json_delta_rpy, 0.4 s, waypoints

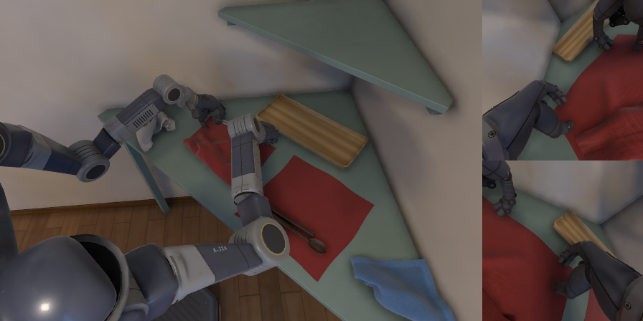R 635 -22 15, 1 0 -100, 98 20 1, 40, tips 15 19 124, 24 74 125, 6 74 125, -10 40 66, -21 39 59. L 615 173 15, 1 0 -100, -98 21 -1, 40, tips 15 -19 124, 23 -74 125, 7 -74 125, -10 -40 66, -22 -39 59. Base. Camera 158 -403 776, 42 42 -81, 66 -75 -5

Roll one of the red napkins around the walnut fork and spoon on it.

{"right": {"position": {"x": 0.1, "y": -0.3, "z": -3.1}, "rotation": {"roll": -0.1, "pitch": 0.2, "yaw": 0.0}, "grip": 0.31, "thumb": {"thumb_x": 0.0, "thumb_y": 4.5, "thumb_z": 0.0}, "index": {"index_x": 0.0, "index_y": -5.2, "index_z": 0.0}, "middle": {"middle_x": 0.0, "middle_y": -5.5, "middle_z": 0.0}, "ring": {"ring_x": -0.1, "ring_y": -0.1, "ring_z": 0.0}, "little": {"little_x": 0.3, "little_y": 0.0, "little_z": 0.1}}, "left": {"position": {"x": -0.5, "y": -0.1, "z": -4.7}, "rotation": {"roll": 0.0, "pitch": 0.8, "yaw": 0.4}, "grip": 0.30, "thumb": {"thumb_x": 0.0, "thumb_y": -6.6, "thumb_z": 0.1}, "index": {"index_x": 0.1, "index_y": 6.6, "index_z": 0.0}, "middle": {"middle_x": 0.0, "middle_y": 6.7, "middle_z": -0.1}, "ring": {"ring_x": -0.1, "ring_y": -0.1, "ring_z": -0.5}, "little": {"little_x": 0.5, "little_y": 0.0, "little_z": -0.7}}, "base": {"forward": 0.1, "left": -0.1, "turn_left": 0.0}}
